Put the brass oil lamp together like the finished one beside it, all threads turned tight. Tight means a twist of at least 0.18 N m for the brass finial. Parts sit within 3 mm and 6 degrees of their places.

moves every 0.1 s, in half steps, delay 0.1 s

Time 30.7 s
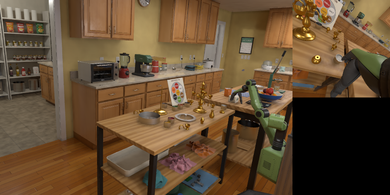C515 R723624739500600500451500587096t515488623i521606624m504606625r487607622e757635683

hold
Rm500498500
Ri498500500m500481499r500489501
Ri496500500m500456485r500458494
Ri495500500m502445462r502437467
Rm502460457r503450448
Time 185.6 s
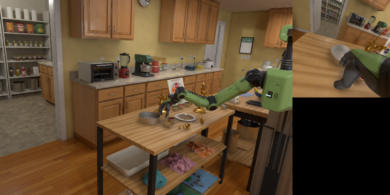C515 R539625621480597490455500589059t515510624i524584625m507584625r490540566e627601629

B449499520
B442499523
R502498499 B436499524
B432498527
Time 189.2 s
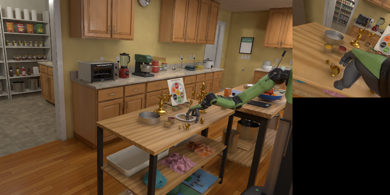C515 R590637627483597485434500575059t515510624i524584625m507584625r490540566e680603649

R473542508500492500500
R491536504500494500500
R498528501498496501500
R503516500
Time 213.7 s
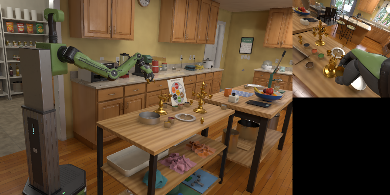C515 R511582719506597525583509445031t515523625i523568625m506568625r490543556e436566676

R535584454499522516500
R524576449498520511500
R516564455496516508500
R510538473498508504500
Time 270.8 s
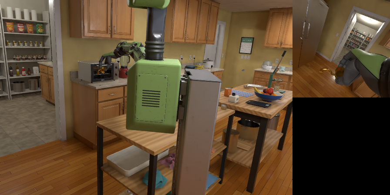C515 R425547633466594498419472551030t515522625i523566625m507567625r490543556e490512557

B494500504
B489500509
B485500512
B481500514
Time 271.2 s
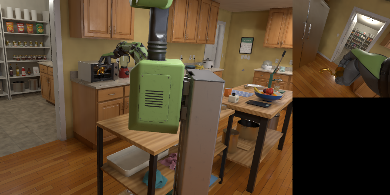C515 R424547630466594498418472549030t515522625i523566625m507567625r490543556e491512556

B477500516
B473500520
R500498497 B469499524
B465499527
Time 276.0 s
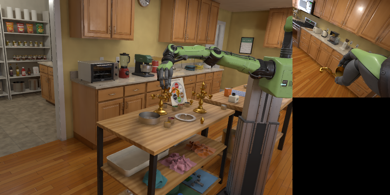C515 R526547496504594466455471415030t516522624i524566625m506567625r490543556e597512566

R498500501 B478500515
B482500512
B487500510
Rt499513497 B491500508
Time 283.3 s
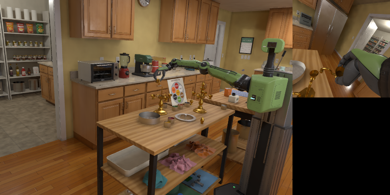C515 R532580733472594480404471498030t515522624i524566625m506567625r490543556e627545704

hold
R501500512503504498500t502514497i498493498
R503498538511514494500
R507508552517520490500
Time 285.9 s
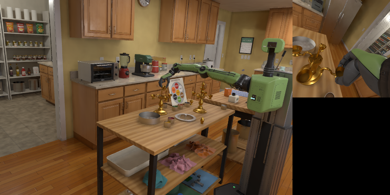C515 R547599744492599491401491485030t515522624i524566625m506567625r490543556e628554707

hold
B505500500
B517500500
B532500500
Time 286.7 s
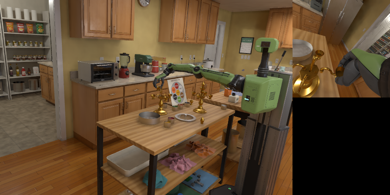C515 R532599736493599492401492485030t515522624i524566625m506567625r490543556e615554701

hold
hold
hold
hold
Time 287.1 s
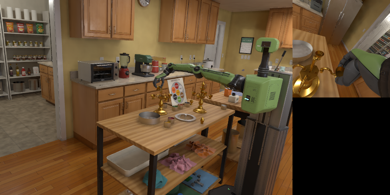C515 R534599737492599491401491485030t515522624i524566625m506567625r490543556e614554700

hold
hold
hold
hold
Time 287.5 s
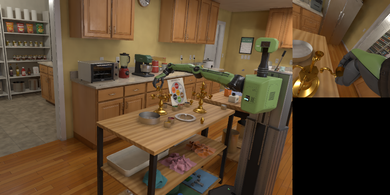C515 R533599737492599491401491485030t515522624i524566625m506567625r490543556e614554700

hold
hold
hold
hold
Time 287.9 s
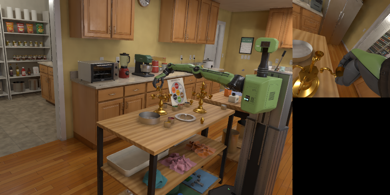C515 R533599737493599491401491485030t515522624i524566625m506567625r490543556e614554700

hold
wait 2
R502508489498496497500
R503518478496494495500
R502522476496494495500
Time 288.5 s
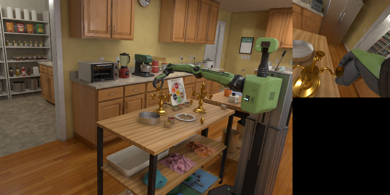C515 R533600736494599490402492484030t515522624i524566625m506567625r490543556e614554700

R501520484498496497500t500514497i499494499
R502512493
hold
hold
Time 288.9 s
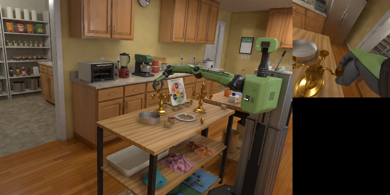C515 R533604733496599489402494482030t515522624i524566625m506567625r490543556e614554700

hold
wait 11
R502506503496506501500
R505512506488512501500
R506512505
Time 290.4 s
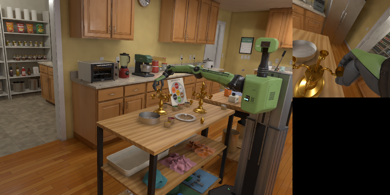C515 R534604733496599487401494484030t515522624i524566625m506567625r490543556e614554700

R504508502
R502504499
R502502496
R503502498500498500500
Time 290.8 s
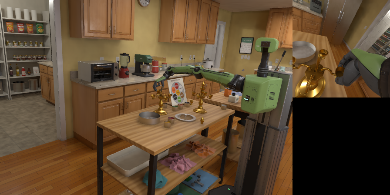C515 R534606734495599484401493487030t515522624i524566625m506567625r490543556e615555701

R504504499
R503506500498504497500
R501506502498508497500
R500504500498506497500
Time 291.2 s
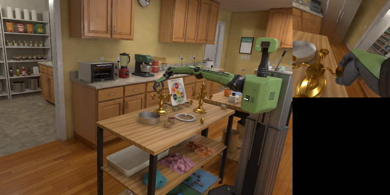C515 R535607734496598483401494489030t515522624i523566625m506568625r490543556e616556702

hold
hold
hold
hold
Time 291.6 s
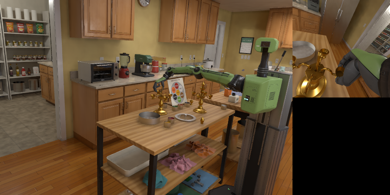C515 R535608734496598482401495490030t515522624i523566626m506568625r490543556e615556701

R500504500499504498500
R501510502498508497500
R503512500496508495500t502513498i499493498
R503510500498506497500
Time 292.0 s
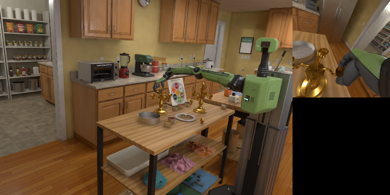C515 R535609734497598481400496494030t514522624i523566625m506568625r490543556e615556701

hold
hold
hold
Rt501507499i500497499m500497499
Rt500499500i500500501m500499500
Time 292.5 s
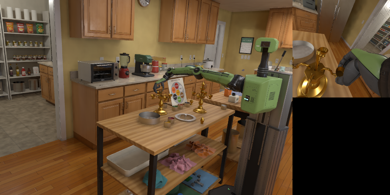C515 R535610734498598480400497496029t514522624i523565625m506568625r490543556e615556702

Rt500498500i500502500m500501500
Rt500497500i500503500m500503500
Rt500497500i500504500m500504500
Rt500493500i500510500m500508500r500499502
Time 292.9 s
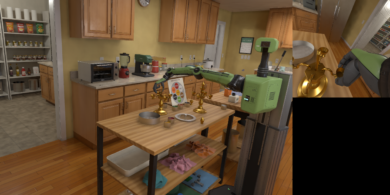C515 R535610734498598480400497496035t514519625i524568625m506571625r490543556e615556702

Rt501490500i500514500m500512500r500499505
Rt501493500r500499505
Rr500499506
Ri500502500r500499505
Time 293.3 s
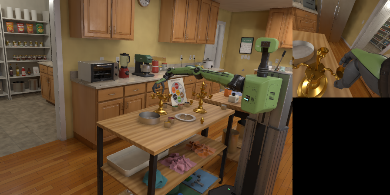C515 R535610734498598480400497496057t515511625i524582626m506582625r490541561e615556701

Rr500499504
hold
Rr500500501
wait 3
R500492500
R500476500500498500500
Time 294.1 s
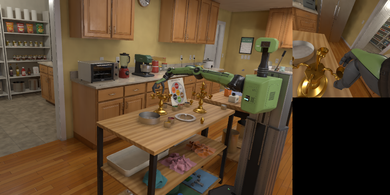C515 R535610734498598480400497496058t515510625i524583626m506583625r490540566e615556702

R500460500
R502448499500498500500
R502456499
R500476497
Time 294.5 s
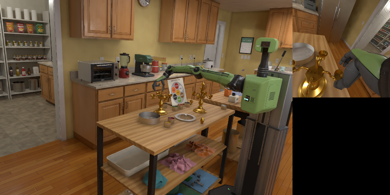C515 R535603734498598480400497495058t515510625i524583626m506583625r490540566e614555700

hold
R500500500
hold
hold
hold
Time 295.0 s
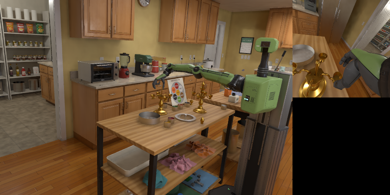C515 R535600734498598480400497494058t515510625i524583626m506583625r490540566e614554700

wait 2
R491468494496500511500t500503500i500499500m500499500
R480436490488500521500t500507500i500497500m500497500r500500499
R476412485486500528500t500502500i500499500m500499500r500500501
R480408487486500528500t500506499i500496499m500496499r500500499
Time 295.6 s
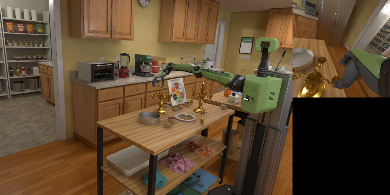C515 R533594733491597477401490495054t515513625i524582626m506582625r490540566e614553700

R483406490484500529500t500498500i500501500m501500500r500500501
R487408492484500529500i500501500
R492416496488500527500
R496432498490500523500m500501500
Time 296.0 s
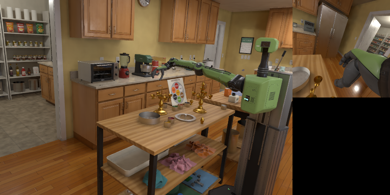C515 R528575730472590467405470497052t515514625i524581625m507581625r490540566e617548701

R499460498
hold
hold
hold
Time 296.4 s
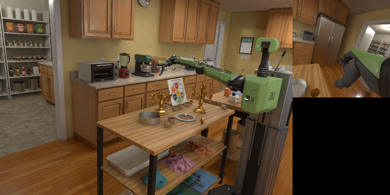C515 R528565730463585463408460498054t515513625i524581625m507582625r490540566e618546702

hold
B500500501
B496500507
B490500519
R502498499 B482499535
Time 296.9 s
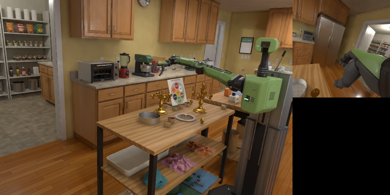C515 R527566729464585462408460498054t515513625i524581625m507582625r490540566e618546702

R503496498 B475499548
B469498559
R500498497 B464498567
R500500497 B461497575
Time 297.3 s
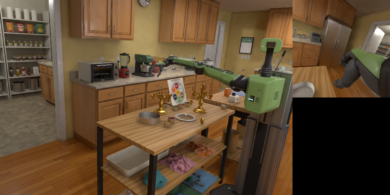C515 R521565711469585458409460486054t515513625i524581625m507582625r490540566e615546695

B459497577
B459497578
B460497574
R500500500498500501500 B463498570
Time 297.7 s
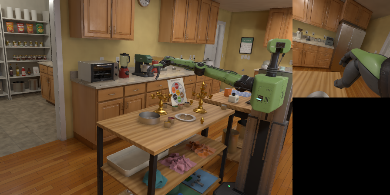C515 R517565676479585452414460467054t515513625i524581625m507582625r490540566e612546682

R500500500 B467498562
B472498552
R498500501 B479499541
B487499525
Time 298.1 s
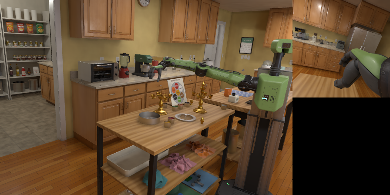C515 R520565648488585449422460452054t515513625i524581625m507582625r490540566e612546671

R500500503 B494500511
R500502503 B498500499
B500500487
B501500476
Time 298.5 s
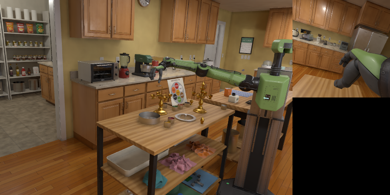C515 R521565642490585448424460449054t515513625i524581625m507582625r490540566e612546669

R501498504 B501500465
R501498504 B500500455
R501498504 B499500446
R502498503500500500500 B500500439
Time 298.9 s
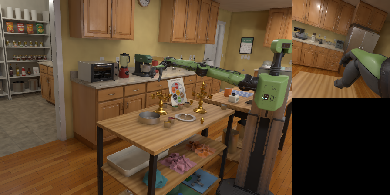C515 R522566662485585449420460456054t515513625i524581625m507582625r490540566e616546680

R502498503 B500500432
B500500426
B500500421
R502500503 B500500417
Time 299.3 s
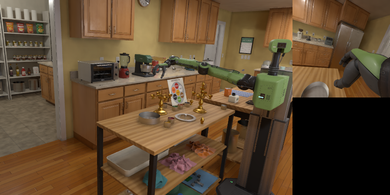C515 R531565703476585453413460472054t515513625i524581625m507582625r490540566e626546702

B500500415
B500500415
B500500416
B500500419
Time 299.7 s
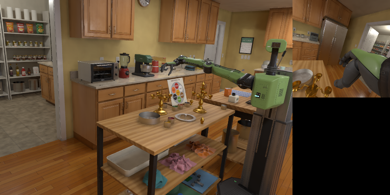C515 R553566751465585460409460494054t515513625i524581625m507582625r490540566e645546727

B500500423
R499498498 B500500428
B500499434
B500499441
